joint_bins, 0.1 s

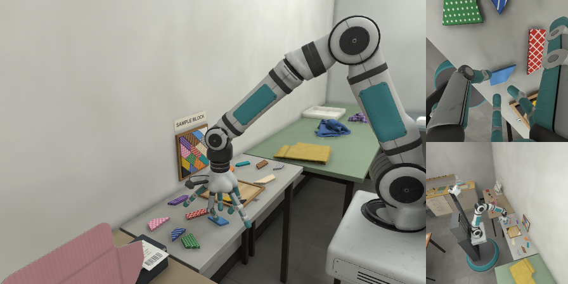R joints -17 17 116 0 47 104, 503 140 41, 0 0 -100, 6 -100 0, 43, tips 0 -29 146, 113 -36 129, 17 24 147, -17 24 146, -112 -37 129. Torso joints 412. Base. Camera 48 778 542, 57 -76 -32, -81 -59 -4

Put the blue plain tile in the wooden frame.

128 129 127 128 128 129 69 128 128 128 128 128 128 128 128 128 128 128 128 128 128 128 128 128 128 128
